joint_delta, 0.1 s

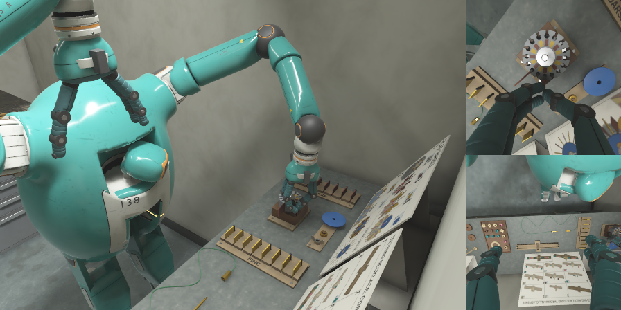R joints 119 63 -45 114 135 -115 5, 270 -140 436, 0 1 -100, 0 100 1, 126, tips 0 -75 146, 12 74 147, -12 74 147. L joints -59 147 51 100 -62 55 80, 422 290 83, -6 -4 -100, 72 69 -7, 0, tips 0 7 144, 12 -6 146, -12 -6 146. Torso joints 472. Base. Camera 742 -399 660, -54 69 -48, 79 61 -2

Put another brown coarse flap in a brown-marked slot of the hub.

L495503498499497493501500t500471481i500525486m500525486 B500500500
